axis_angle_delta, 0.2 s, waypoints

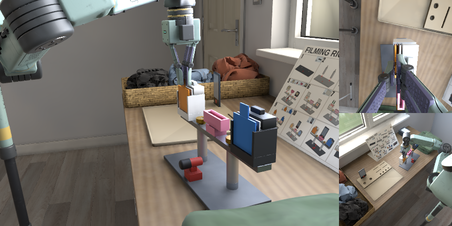R 651 -131 220, 1 0 -100, 99 15 1, 2. Base. Camera 464 -927 376, 17 94 -29, 98 -19 -5

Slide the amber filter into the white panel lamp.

position: 0.0 0.0 -0.2; gripper: 1.7
base: 0.0 0.0 0.0
